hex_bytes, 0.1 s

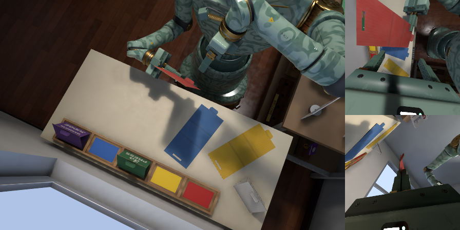R 26 921 374, 81 -7 -58, 52 -37 77, 1. L 121 712 347, -27 95 -16, 57 29 77, 90. Base. Camera 1062, 0 97 23, 100 0 0

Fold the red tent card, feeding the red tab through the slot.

7E674E8947B983261DFFF79283D7A38867717A02EB800800800
